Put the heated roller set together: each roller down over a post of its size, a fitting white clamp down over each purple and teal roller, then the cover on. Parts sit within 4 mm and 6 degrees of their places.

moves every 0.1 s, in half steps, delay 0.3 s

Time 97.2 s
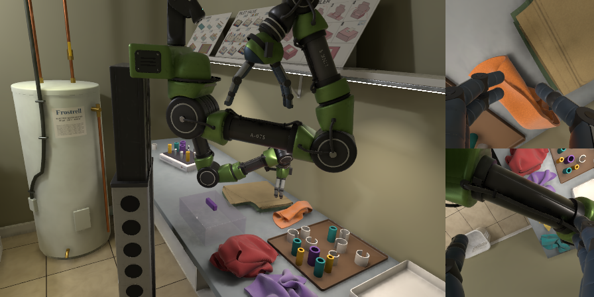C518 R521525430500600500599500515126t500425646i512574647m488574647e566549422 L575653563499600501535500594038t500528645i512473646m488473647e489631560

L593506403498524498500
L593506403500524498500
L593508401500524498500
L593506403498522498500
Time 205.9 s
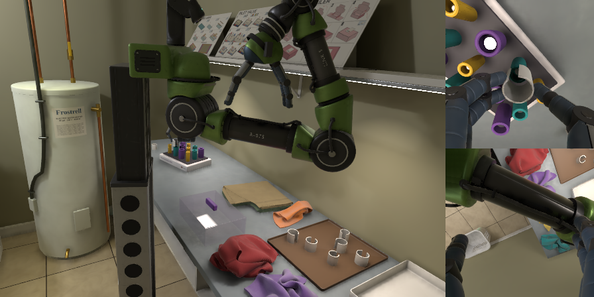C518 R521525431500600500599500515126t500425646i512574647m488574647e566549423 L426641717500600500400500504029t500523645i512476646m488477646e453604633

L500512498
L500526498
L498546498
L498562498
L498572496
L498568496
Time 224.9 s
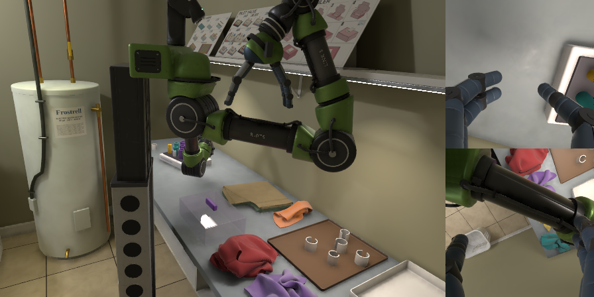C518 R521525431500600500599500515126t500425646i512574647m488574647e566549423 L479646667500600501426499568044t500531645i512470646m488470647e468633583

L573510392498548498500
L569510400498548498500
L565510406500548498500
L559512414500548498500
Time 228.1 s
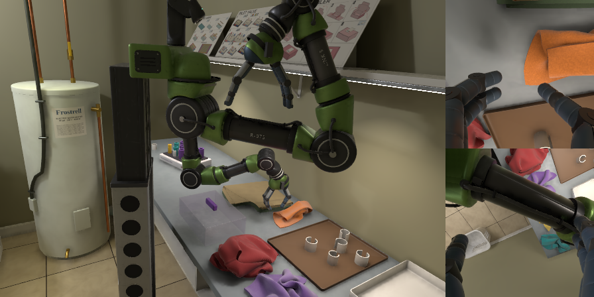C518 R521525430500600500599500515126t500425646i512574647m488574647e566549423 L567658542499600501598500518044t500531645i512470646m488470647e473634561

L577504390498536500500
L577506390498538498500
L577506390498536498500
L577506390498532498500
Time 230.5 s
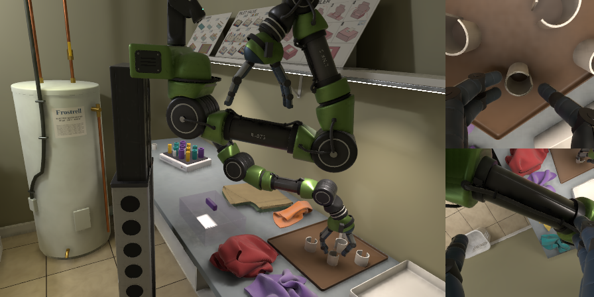C518 R521525430500600500599500515126t500425646i512574647m488574647e566549423 L611667481500600500595500468044t500531645i512470646m488470647e519608531

Lt500495500i500504500m500505500
Lt500496500i500504500m500505500
L498498502t500496500i500504500m500504500
Lt500500501i500501501m500501500
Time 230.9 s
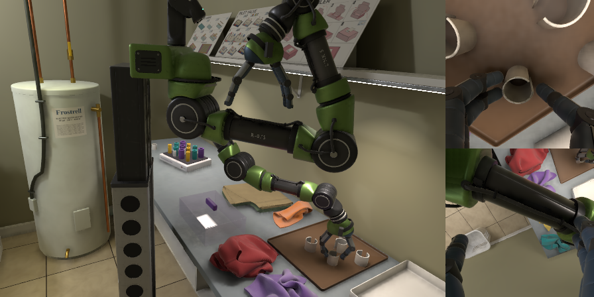C518 R521525430500600500599500515126t500425646i512574647m488574647e566549423 L611671481500600500595500468038t500528645i512473646m488473647e519607531

Lt500496499i500502500m500504499
Lt500491497i500505499m500507498
Lt500488496i500508498m500510497
hold
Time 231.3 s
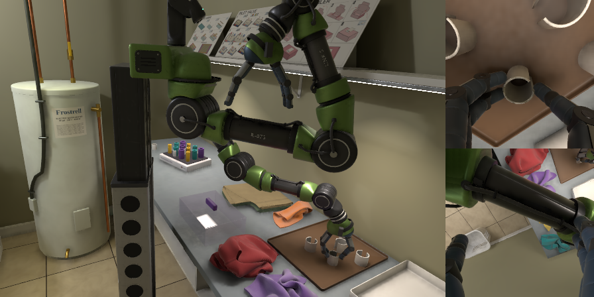C518 R521525430500600500599500515126t500425646i512574647m488574647e566549423 L611671482500600500595500468033t500526646i512476647m488476647e519607531

L496498504t500489497i500509498m500511497
hold
hold
Lt500493498i500505498m500508498
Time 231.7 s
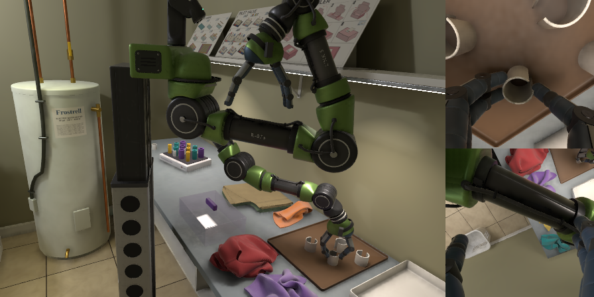C518 R521525430500600500599500515126t500425646i512574647m488574647e566549423 L611671482500600500595500468030t500523645i512477646m488476647e519607531

hold
hold
L496480504
L494458506
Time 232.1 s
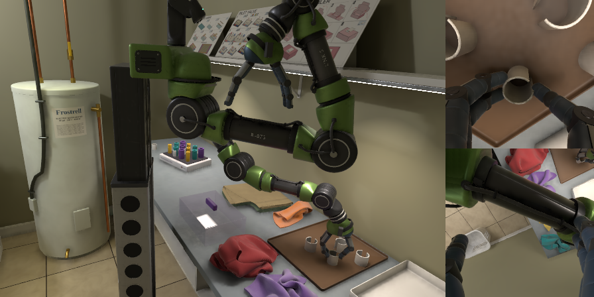C518 R521525430500600500599500515126t500425646i512574647m488574647e566549423 L611671482500600500595500468030t500523645i512477646m488476647e519608531

L488424516
L481400531
L466392555500496500500t500492498i500506499
L452398577500490500500t500491497i500507498m500509497
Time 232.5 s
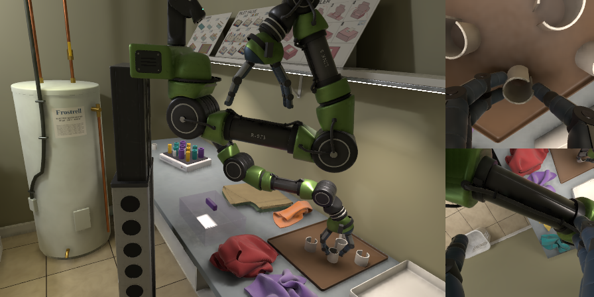C518 R521525430500600500599500515126t500425646i512574647m488574647e566549423 L610667482500600500595500468030t500524645i512477646m488476647e519608531

L439420598500482502500t500489497i500508498m500510497
L433440608500474502500m500511497
L427462616502472502500
L426476620502472502500
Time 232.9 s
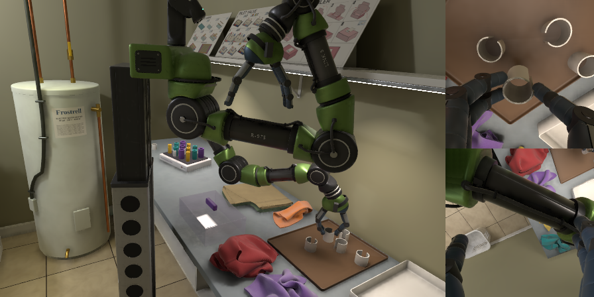C518 R521525430500600500599500515126t500425646i512574647m488574647e566549423 L605649492501600500596499471030t500523645i512477646m488476647e514614536

L424486624502474502500
L424492624500476502500
L424496624500476502500
L424496624502476502500
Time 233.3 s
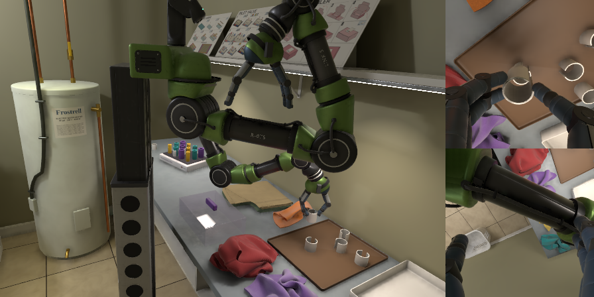C518 R521525430500600500599500515126t500425646i512574647m488574647e566549423 L593643511501600500599499487029t500523645i512477646m488477647e504622545

L424496624502474502500
L424496624502474502500
L424498624502474502500
L424498624502472500500
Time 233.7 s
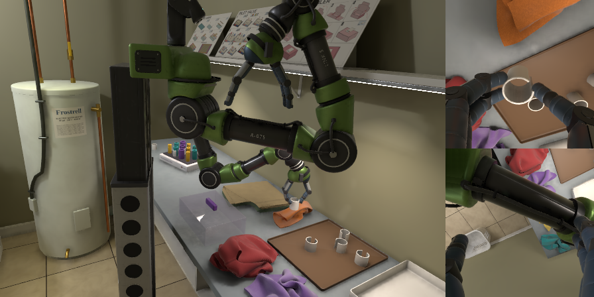C518 R521525430500600500599500515126t500425646i512574647m488574647e566549422 L580642532500600499600500501029t500523645i512477646m488477647e492629554

L424496624502470500500
L424496624500466500500
L424496622500464502500
L424496622500460502500
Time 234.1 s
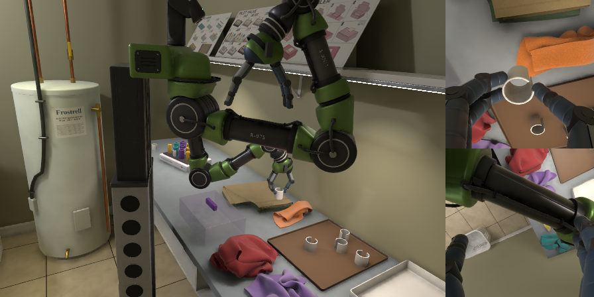C518 R521525430500600500599500515126t500425646i512574647m488574647e566549422 L567641553500600500599500517029t500523645i512477646m488477647e480633561

L424496622502458502500
L426496620502454502500
L427496618502452502500
L429494614502450500500
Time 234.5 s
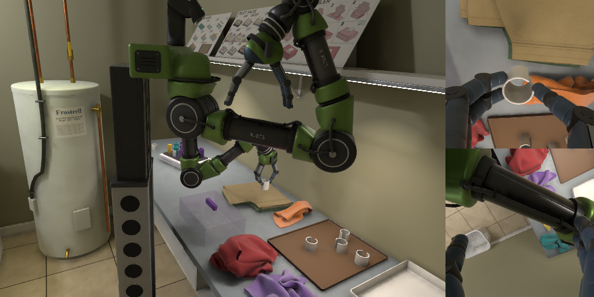C518 R521525431500600500599500515126t500425646i512574647m488574647e566549422 L554640573500600499593500537029t500523645i512477646m488477647e468634565

L431494610502450500500
L431494608502450500500
L435496604502452502500
L439496598502452502500
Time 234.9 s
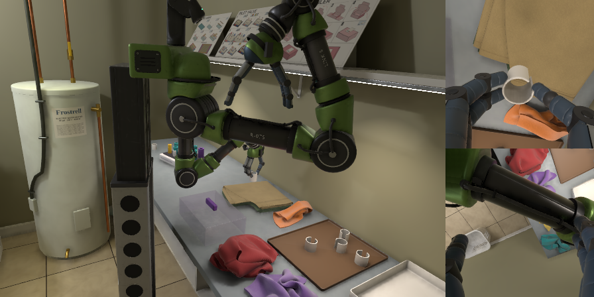C518 R521525431500600500599500515126t500425646i512574647m488574647e566549422 L542639593500600499579500562029t500523645i512477646m488477647e461635564

L443496592502450502500
L445496590502450502500
L445496588502450502500
L445496588502450502500
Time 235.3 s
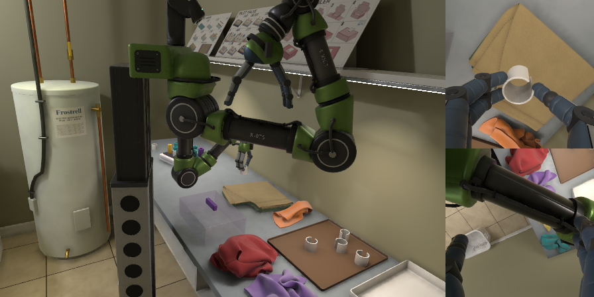C518 R521525431500600500599500515126t500425646i512574647m488574647e566549423 L531638610500600499558500581029t500523645i512477646m488477647e460635563

L443496590502450500500
L441496592502450500500
L439494598502452500500
L435494602500452502500
